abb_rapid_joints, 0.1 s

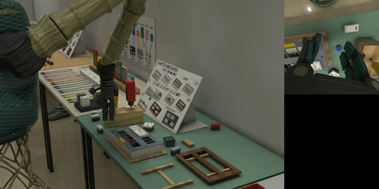R joints 123 14 32 129 -91 -34 -43, 514 -63 116, 0 -1 -100, 62 78 0, 58. Torso joints 832. Base. Camera -431 -1473 789, 60 73 -32, 77 -64 -2
MoveAbsJ [122.6,13.8,31.5,129.2,-90.8,-33.8,-43.0], vmax, fine, tool0;
g_MoveTo 58.0;
Set_torso [832.2];
Set_base [0.0,0.0,0.0];

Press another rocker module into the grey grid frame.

MoveAbsJ [120.0,8.4,34.9,127.8,-92.2,-33.6,-52.2], vmax, fine, tool0;
